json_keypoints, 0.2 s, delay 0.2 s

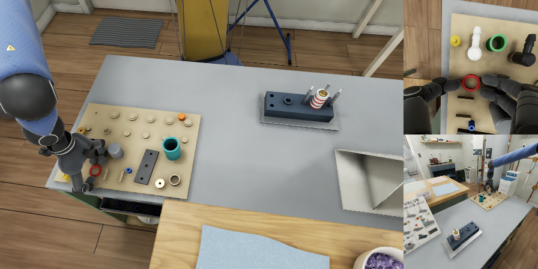R 877 -625 11, 0 0 -100, -94 34 0, 39, tips 0 -32 158, 15 30 160, -15 29 160. Base. Camera 1214 -357 704, -47 11 -88, 26 96 -2
{"arm": {"points": [876.1, -625.1, 131.3, 904.3, -635.1, 11.4, 848.7, -614.7, 11.2], "thumb": [0.0, -31.9, 158.4], "index": [15.2, 30.1, 159.6], "middle": [-15.2, 29.5, 159.7]}, "base": [0.0, 0.0, 0.000]}

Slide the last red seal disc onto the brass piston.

{"arm": {"points": [875.6, -625.3, 130.7, 899.2, -633.5, 10.9, 853.2, -616.6, 10.6], "thumb": [0.0, -25.9, 158.8], "index": [15.2, 26.1, 160.5], "middle": [-15.2, 25.3, 160.6]}}
